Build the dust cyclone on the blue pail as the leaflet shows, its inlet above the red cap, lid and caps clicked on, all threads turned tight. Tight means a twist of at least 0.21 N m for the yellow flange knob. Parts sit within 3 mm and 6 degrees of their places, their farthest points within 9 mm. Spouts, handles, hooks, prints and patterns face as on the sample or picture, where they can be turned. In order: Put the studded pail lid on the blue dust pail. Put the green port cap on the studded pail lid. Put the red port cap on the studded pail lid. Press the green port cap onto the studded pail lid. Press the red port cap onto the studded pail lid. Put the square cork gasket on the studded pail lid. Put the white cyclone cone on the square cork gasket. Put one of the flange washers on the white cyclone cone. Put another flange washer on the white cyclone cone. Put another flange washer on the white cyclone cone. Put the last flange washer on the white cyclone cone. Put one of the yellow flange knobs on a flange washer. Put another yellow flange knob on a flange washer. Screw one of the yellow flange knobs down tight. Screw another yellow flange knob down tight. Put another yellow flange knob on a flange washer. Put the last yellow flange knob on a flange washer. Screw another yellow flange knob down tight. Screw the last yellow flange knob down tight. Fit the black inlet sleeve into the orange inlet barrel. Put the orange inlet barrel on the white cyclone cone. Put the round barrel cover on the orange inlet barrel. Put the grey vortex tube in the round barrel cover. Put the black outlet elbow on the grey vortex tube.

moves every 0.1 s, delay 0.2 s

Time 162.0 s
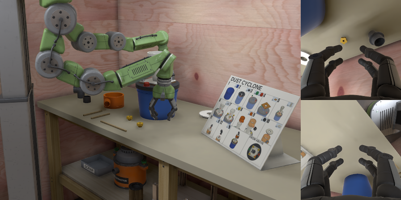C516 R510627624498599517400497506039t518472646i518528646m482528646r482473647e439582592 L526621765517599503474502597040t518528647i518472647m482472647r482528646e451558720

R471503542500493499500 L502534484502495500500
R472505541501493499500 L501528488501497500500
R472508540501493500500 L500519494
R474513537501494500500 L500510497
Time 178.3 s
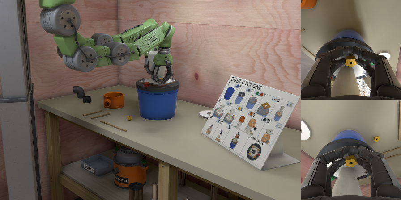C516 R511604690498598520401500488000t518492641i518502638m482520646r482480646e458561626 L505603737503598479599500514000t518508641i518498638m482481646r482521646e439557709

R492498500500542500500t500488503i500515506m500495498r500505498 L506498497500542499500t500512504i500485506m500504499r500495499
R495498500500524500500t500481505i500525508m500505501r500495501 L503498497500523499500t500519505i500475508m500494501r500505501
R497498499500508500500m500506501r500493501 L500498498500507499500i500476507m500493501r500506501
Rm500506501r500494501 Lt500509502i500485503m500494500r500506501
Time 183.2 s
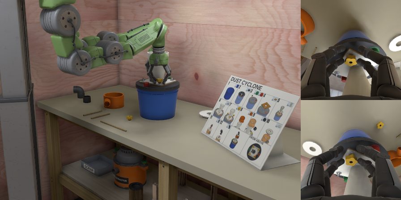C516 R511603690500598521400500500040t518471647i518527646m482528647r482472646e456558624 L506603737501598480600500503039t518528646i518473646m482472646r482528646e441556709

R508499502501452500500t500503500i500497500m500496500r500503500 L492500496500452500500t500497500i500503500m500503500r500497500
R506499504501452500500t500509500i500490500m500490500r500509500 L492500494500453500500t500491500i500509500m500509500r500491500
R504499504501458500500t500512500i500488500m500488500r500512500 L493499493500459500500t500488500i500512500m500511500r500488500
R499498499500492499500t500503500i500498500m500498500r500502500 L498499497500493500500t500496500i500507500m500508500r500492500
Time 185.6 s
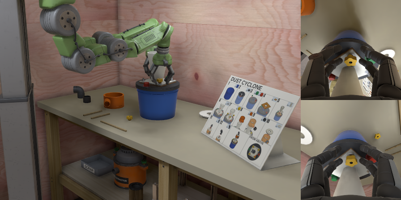C516 R513603690492598520407499464043t518471647i518529647m482529647r482470647e461554626 L505603736508598481592500539042t518529647i518471647m482471647r482529647e435557707

R504499503500460499500t500512500i500488500m500488500r500512500 L494499493500459500500t500488500i500512500m500512500r500488500
R500499499500493499500t500504499i500494499m500494499r500506499e508492509 L498499497500492500500t500493498i500511497m500511497r500489497e500506499
R495499495500528500500t500511496i500483494m500482494r500517494e488510490 L503499502500529500500t500499500i500502500m500501500r500499500
R492500494501544500500t500518492i500474488m500471487r500528488 L506499504500546500500t500499500i500501500m500503499r500497499
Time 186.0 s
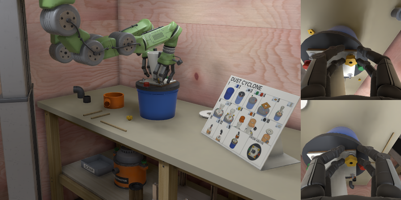C516 R514603691484598513436500423025t518480647i518521647m482522647r482478647e467550631 L503603735517598488561500579024t518520647i518480647m482479647r482522647e428559702

R492499495500546500500t500521491i500472486m500467484r500532485 L507499503500548500500t500490498i500513496m500517495r500483495
R491498496500546500500t500512494i500483491m500468484r500531485 L507499501500548500500t500480492i500528487m500531487r500470487
R491498498500546500500t500506497i500491496m500471486r500528487 L507499500500548500500t500479490i500530484m500535483r500466483
R491498499500547500500t500500499i500499500m500478491r500520492 L507498498501548500500t500493496i500512493m500526489r500475489
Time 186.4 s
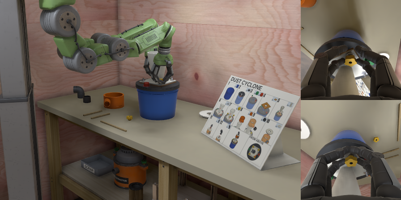C516 R511603689497598521401500485000t518493642i518503639m482520646r482480646e457556624 L506603736503598479599500517000t518510643i518494642m482479647r482520646e439557709

R492498500500541500500t500492503i500510505m500490497r500509498 L506498497501541500500t500504501i500495502m500512496r500488496
R497498499500508501500t500481504i500523506m500505500r500494500 L500498498500507499500t500518504i500478506m500496500r500504500
R504499498500473501500t500479504i500526506m500510500r500490500 L494498500500471499500t500521504i500473506m500490500r500510500
R507499498500456500500i500519503m500511500r500490500 L490499500500455500500m500490500r500511500
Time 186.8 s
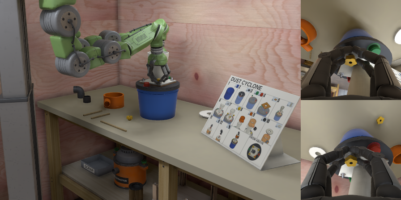C516 R509603690507598520406500535004t518488643i518508642m482521646r482479646e451558623 L508603736492598481594501465000t518510643i518495641m482479647r482520646e446555711

R507499498501453500500t500494501i500509501m500507500 L490499498500452500500r500508500
R507499500501453500500m500502500r500498500 L491499496500452500500m500498500r500502500
R507500502500453500500t500502500i500497500m500497500r500503500 L492499495500452500500t500497500i500503500m500504500r500497500
R506500503500454499500t500508500i500491500m500491500r500509500 L492500494500453500500t500491500i500510500m500510500r500490500
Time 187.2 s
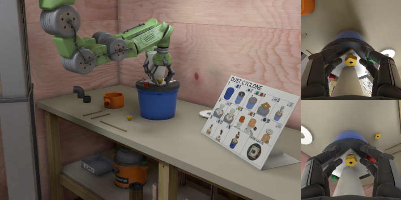C516 R512603690492598520407499464044t518470646i518530646m482531646r482469646e461554626 L505603736508598481592500539043t518530647i518470647m482469647r482531647e435557707

R504499503501460499500t500512500i500488500m500488500r500511500 L494500494500459500500t500488500i500512500m500512500r500488500
R499499499501493499500t500506500i500496500m500495500r500505500 L498499498500492500500t500498500i500502500m500502500r500498500
R495499495500528499500t500507498i500489497m500489497r500511497e496503496 L503499502500528500500t500494498i500510497m500511497r500489497e517502512
R493500494500544500500t500514494i500478491m500477491r500523491 L505499503500546501500t500487494i500521491m500523490r500477491
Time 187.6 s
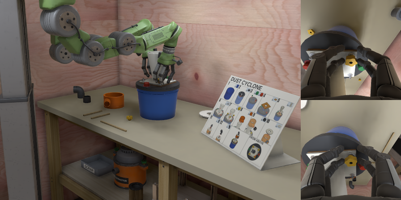C516 R514603691484598514432500426025t518480646i518520646m482523647r482478647e466550631 L503603735516598487564499576024t518520647i518480647m482478647r482523647e429559703

R492499495501547500500t500522490i500467484m500466483r500535483 L507499503500549500500t500477490i500532484m500534483r500466484
R491499495500546500500t500519491i500473485m500464482r500535482 L507498502500548500500t500481491i500527485m500535481r500465482
R491499497500546500500t500510495i500485491m500466483r500533483 L507498500500548500500t500490495i500514492m500534483r500468484
R491499498500546500500t500503498i500495497m500475489r500525489 L507498499500547500500t500497498i500505497m500525488r500476489
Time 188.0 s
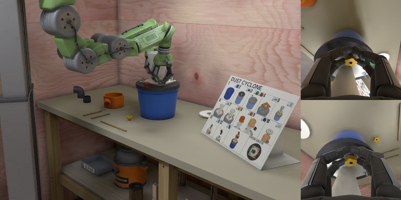C516 R512603690495598521403500477000t518492641i518502639m482521646r482480646e459554626 L505604736505598480597500525000t518508641i518497639m482480646r482520646e436558708

R492498499500541501500t500493503i500509504m500489497r500511497 L506498498501541499500t500507502i500491504m500511496r500489497
R498498498500508501500t500481504i500525507m500505500r500495500 L500498499501508499500t500519505i500475508m500494501r500506501
R504499497500472500500t500479505i500528507m500509501r500490501 L493498500500471499500t500521505i500473507m500490501r500509501
R507499498500456500500t500485502i500521504m500510500r500489500 L490498500500455500500m500490500r500510500
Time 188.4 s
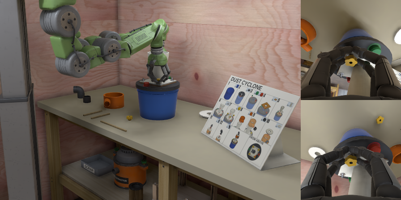C516 R509603690506598520405499531009t518484644i518510643m482522646r482479646e452556623 L508604736493598480595500470009t518515644i518490643m482479646r482522646e445555710

R507499499500454500500t500494501m500507500r500493501 L490499498500452500500m500493500r500508500
R507499501500454500500i500503500m500502500r500498500 L491500497500452500500t500501500m500498500r500502500
R507500502501453499500t500502500i500497500m500497500r500503500 L492500495500452500500t500497500i500502500m500503500r500497500
R506499503501453499500t500508500i500491500m500490500r500509500 L493499494500452500500t500491500i500509500m500509500r500490500
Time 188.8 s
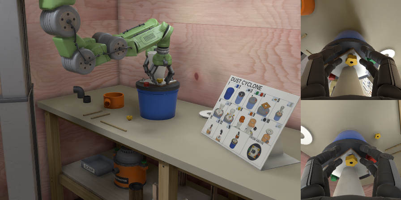C516 R512603690492598519407499465044t518470647i518530647m482531646r482469647e460553626 L505603736508598481592500538044t518530647i518470646m482470647r482531646e435558707

R504499503501460499500t500512500i500488500m500488500r500512500 L494499493500459500500t500488500i500512500m500512500r500488500
R500498499500493500500t500503500i500498500m500498500r500502500 L498499497500493500500t500495500i500504500m500505500r500495500
R495499495500528500500t500507498i500489497m500489497r500511497 L502499502500529501500t500494498i500509497m500510497r500490497
R493500494500544499500t500513494i500479491m500477491r500522491 L505499504499545501500t500487494i500520492m500521491r500477491
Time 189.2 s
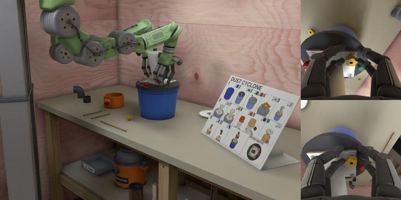C516 R514603691484598514432499426026t518479647i518521647m482523647r482478647e466549631 L503603735516598487565499576025t518520647i518479646m482479647r482524647e429560703

R492500495500547500500t500523489i500467483m500466483r500534483 L507499502499548500500t500479490i500531485m500531484r500466484
R491499496500546500500t500519491i500473485m500465482r500534482 L508499500500549499500t500482491i500526486m500532483r500465483
R490499498500546500500t500510495i500485491m500466483r500532483 L508498499500549499500t500491495i500514492m500530485r500467484
R490498499500546500500t500503498i500495497m500474489r500524489 L507498497500549500500t500498499i500504498m500522491r500475490
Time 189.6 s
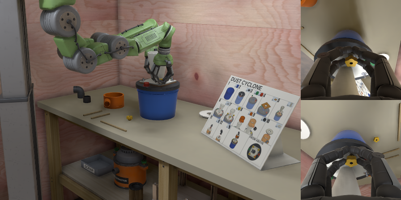C516 R512604689497598521401500485000t518492641i518502638m482521645r482481645e457554624 L506604737503598479598500517000t518508641i518497639m482481645r482521646e439556709

R491498501500544501500t500490503i500512505m500492497r500507497 L507498496501546500500t500510503i500488505m500506498r500492497
R494498501501527500500t500482505i500524508m500504501r500495501 L504498496501529499500t500519505i500477507m500494501r500504500
R498498500501509500500t500483505i500524508m500506501r500493501 Li500477507m500493501r500506501
R499499499m500506501r500493501 Lt500511503m500493501r500506501
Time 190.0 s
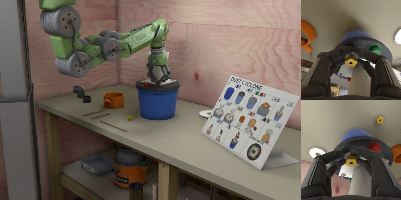C516 R509604690508598519408500540003t518487642i518506640m482521646r482479646e451555622 L508604736491598481592501461004t518513643i518493641m482479646r482521646e446554711

Rr500496501 L499499499500500500500
Rm500501500r500499500 Lm500499500r500501500
Lt500499500i500499500
R500499498500497500500t500498500i500503500m500503500r500498500 L498498499500497500500t500502500i500497500m500498500r500502500
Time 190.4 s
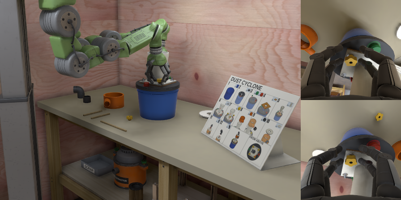C516 R509603690509598520410499543038t518473646i518527647m482527647r482473647e450555622 L508604736491598481590500457038t518528647i518473647m482473647r482527647e447554710

R502498497499482500500 L496498499500481500500
R504498496499466500500t500498500 L493498500500464500500
R506498497500457500500m500501500 L491498500500456500500
R507498498500454500500 L491499499500453500500
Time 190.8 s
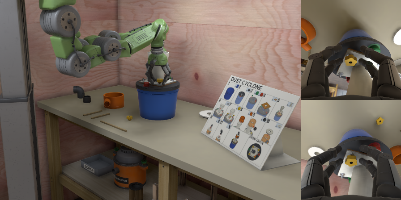C516 R510603689503598520402500518042t518471646i518529647m482529647r482471647e453554623 L507603736496598480599500484043t518529647i518471647m482471647r482529647e444555710

R507499500500453500500 L491499497500452500500
R507499502501453500500t500502500i500497500m500497500r500503500 L491499495500452500500t500497500i500503500m500503500r500497500
R506499503501454500500t500508500i500491500m500492500r500509500 L492499493500452500500t500491500i500509500m500508500r500492500
R505499503501460499500t500512500i500488500m500488500r500512500 L493499494500459500500t500488500i500512500m500512500r500488500
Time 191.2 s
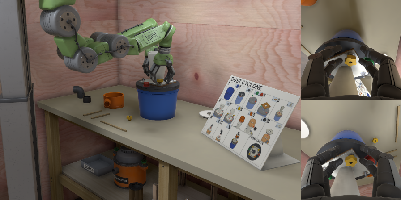C516 R513603689490598518409499458043t518471646i518530647m482529647r482471647e460552626 L505603736509598482589500545043t518529647i518470647m482471647r482529647e436556707

R500499499501492499500t500502500i500495499m500496499r500504499 L498499498499492500500t500493498i500510497m500510497r500490497
R495499495500528499500t500510496i500484494m500484494r500516494 L503499502499529500500t500485494i500523491m500523491r500477491
R492499494500544499500t500517492i500473487m500472487r500529486 L506499504500546500500t500479490i500531484m500533483r500466483
R492499495500547500500t500524489i500468483m500465482r500536481 L507499503501549500500
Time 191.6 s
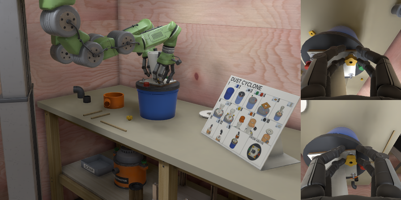C516 R513603690487598516421500439023t518479646i518518645m482521646r482478646e464550629 L504603735513598484577500564015t518516645i518485644m482480646r482521646e431558705

R491498496500547500500t500516492i500478487m500465482r500536481 L507498501501548500500t500492496i500512494m500531485r500469485
R491498497500547500500t500510495i500487493m500466483r500534482 L507498499500548500500t500496498i500506497m500527488r500473488
R491498499500547500500t500502498i500496498m500475489r500526488 L507498498500548499500t500501500i500499501m500520492r500480492
R492498500500540500500t500493503i500510505m500489497r500511497 L506498497500541499500t500508503i500489505m500509498r500491498
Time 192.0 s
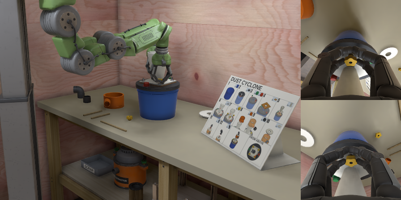C516 R510603689501598520400500505000t518492641i518502638m482520645r482480646e454554623 L507603736498598479600501496000t518508642i518497639m482480646r482520646e442554710

R497498499501508500500t500480505i500526508m500506501r500493501 L500498498500508499500t500519505i500476507m500494501r500506501
R504499497501473500500t500479505i500528507m500510501r500490501 L494498500501472500500t500520504i500475506m500490501r500510501
R507499498500456500500t500485503i500520504m500511501r500489500 L490499500501455500500m500490500r500511500
R507500499500453500500m500507501r500493500 L490500498500451500500m500494500r500507500
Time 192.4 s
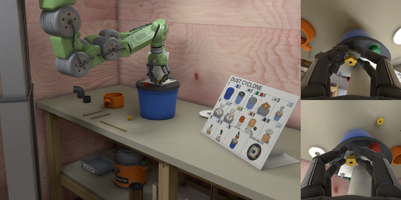C516 R510603689504598520402500519031t518475646i518522646m482524646r482476647e453554623 L508603736496598480598500482030t518525646i518478646m482476647r482524647e444554710

R507500500500453500500t500499500m500502500r500498500 L491500497499451500500m500498500r500502500
R507499501500453500500t500502500i500497500m500497500r500503500 L491499496500452500500t500497500i500503500m500503500r500497500
R506499503500453500500t500508500i500491500m500491500r500509500 L492499494500452500500t500491500i500509500m500509500r500491500
R505499503500460500500t500512500i500488500m500488500r500512500 L494499493500458500500t500488500i500512500m500512500r500488500
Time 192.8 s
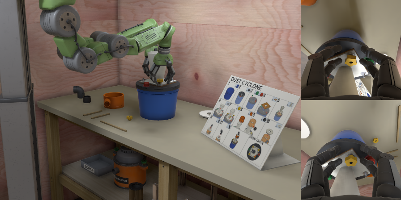C516 R513603690489598517413500450044t518470647i518530647m482530647r482470647e462551627 L504603736511598483585500553043t518530646i518471647m482470647r482530647e433556706

R500499499501493500500t500506500i500496500m500495500r500505500 L498499497500493500500t500497500i500502500m500502500r500498500
R495499495501528499500t500508498i500489497m500488497r500511497 L503499502500529500500t500493498i500512497m500512497r500488497
R492500494500544499500t500514494i500478491m500476490r500523491 L506499504500545500500t500485494i500523490m500523490r500476490
R491499495500547500500t500522490i500467484m500465483r500534484 L507499503500549500500t500476489i500534482m500535482r500464482
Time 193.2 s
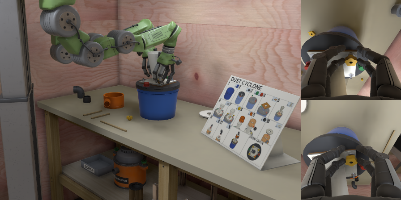C516 R514603690486598515426500433026t518479647i518521647m482523647r482478647e466548630 L503603735515598486571500570027t518521646i518479647m482478647r482523647e429557703

R491499496500547500500t500516492i500476487m500467484r500533484 L507499501500549500500i500527484m500536481r500464481
R491499498500546500500t500508496i500488493m500469485r500531485 L507498499500548500500t500490495i500515492m500533483r500466483
R491498499500546500500t500501499i500497498m500477490r500523490 L507498498500548500500t500497498i500505498m500525489r500475489
R492498500500540500500t500493503i500510504m500490497r500510497 L506498497500542499500t500507503i500491505m500511497r500489497
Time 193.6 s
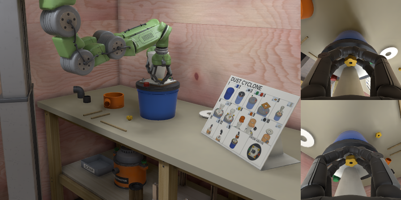C516 R511603689500598520400500496000t518492642i518502639m482520646r482480646e456553624 L507604736501598479600500506000t518508641i518498638m482480646r482521646e439554709

R498499499500508500500t500481505i500525507m500505500r500495500 L500498498501508499500t500520505i500474508m500494501r500505501
R503499497500473500500t500480504i500527506m500509500r500490500 L493498499501471499500t500521505i500472507m500490501r500509501
R506499497500456501500i500520504m500510500r500489500 L490499499500454500500t500515502m500489500r500510500
R508499499500453501500i500509501m500507500r500493500 L490499499500452500500m500493500r500507500
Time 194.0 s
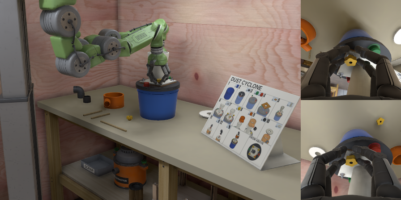C516 R510603689504598520402501518029t518476646i518521646m482524646r482476646e453554623 L507603736497598480598500483030t518525646i518479646m482476647r482524646e443553710

R508499501501453500500m500502500r500498500 L491500498500452500500i500497500m500498500r500502500
R507500501501454500500t500502500i500497500m500497500r500503500 L492500496500452500500t500498500i500503500m500503500r500497500
R506500503500454500500t500508500i500491500m500491500r500509500 L492499493500451500500t500492500i500509500m500509500r500491500
R504499503500460500500t500511500i500488500m500488500r500511500 L493498493499458500500t500489500i500512500m500512500r500488500
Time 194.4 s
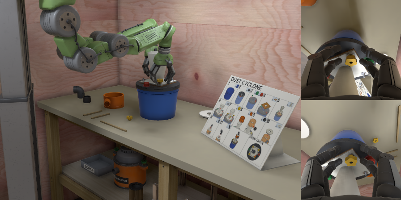C516 R513603689491598518409500458044t518470646i518530647m482531646r482469646e460551626 L505604736509598482589500545045t518530646i518470647m482469647r482530647e435555707

R499498499501492499500t500508500i500493500m500492500r500508500 L498499498499493500500i500508500m500508500r500493500
R495499495501528499500t500506498i500490497m500490497r500510497 L503500503500529501500t500495498i500510497m500509497r500490497
R493500494500544499500t500513495i500479491m500478491r500522491 L506499503500546501500t500489495i500520491m500520491r500478491
R492500495500546500500t500520490i500469484m500467483r500534483 L507499502500549500500t500481491i500530484m500532484r500467484
